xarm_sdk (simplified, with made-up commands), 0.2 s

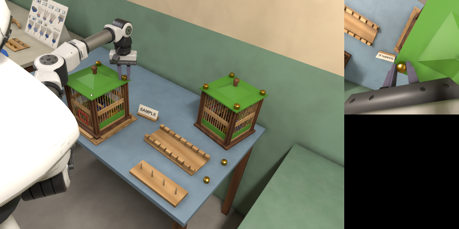R 806 354 247, -1 0 -100, -66 76 0, 25. Base. Camera 100 -441 889, 63 46 -63, 63 -77 7
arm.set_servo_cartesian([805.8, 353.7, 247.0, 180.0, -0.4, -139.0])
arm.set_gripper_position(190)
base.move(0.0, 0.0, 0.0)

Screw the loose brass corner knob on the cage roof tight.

arm.set_servo_cartesian([805.8, 353.6, 246.9, 180.0, -0.5, -139.3])
arm.set_gripper_position(305)
